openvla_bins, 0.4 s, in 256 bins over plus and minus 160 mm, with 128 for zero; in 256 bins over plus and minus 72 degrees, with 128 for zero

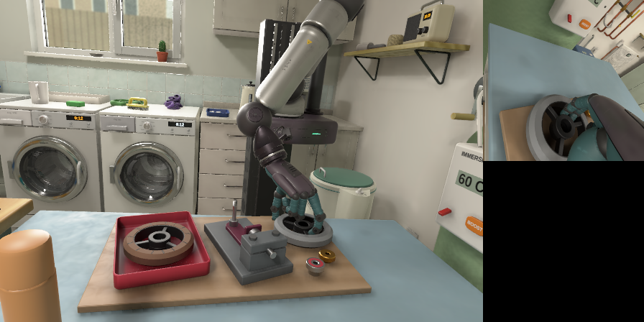R 113 132 653, -6 96 27, 79 21 -57, 76, tips 15 1 124, 23 93 126, 6 92 125, -10 40 66, -22 39 60. Camera 330, 7 -96 -28

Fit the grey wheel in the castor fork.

129 114 124 128 128 128 156 129 140 127 128 121 128 128 121 127 128 128 124 128 128 126
